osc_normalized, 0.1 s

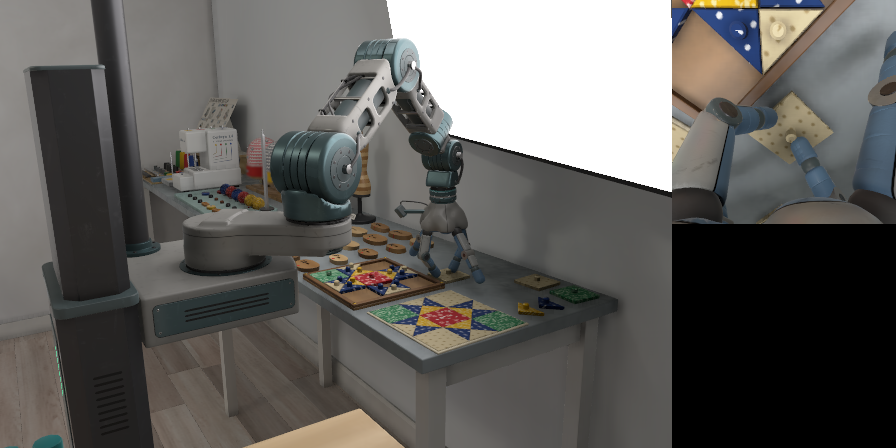R 595 70 25, 4 0 -100, 100 0 4, 27, tips 0 -22 157, 118 0 144, 0 24 157, -118 0 144. Base. Camera -245 -963 465, 46 85 -24, 87 -48 -3

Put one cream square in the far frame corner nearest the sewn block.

[-0.001, 0.000, 0.031, 0.000, 0.000, 0.000, 0.84, 0.000, 0.000, 0.000, -0.013, 0.000, 0.008, 0.000, 0.000, 0.000, 0.013, 0.000, 0.008, 0.000, 0.000, 0.000]
